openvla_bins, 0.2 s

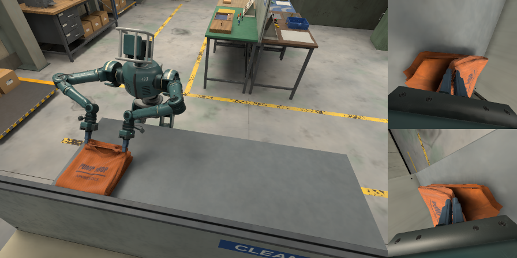R -659 78 1305, -17 98 5, 16 -3 99, 5. L -415 125 1267, -18 98 6, -17 3 -99, 7. Base. Camera 1906, 3 -72 -70

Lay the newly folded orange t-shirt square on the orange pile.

129 127 131 128 128 128 0 128 127 131 128 128 128 14 128 128 128
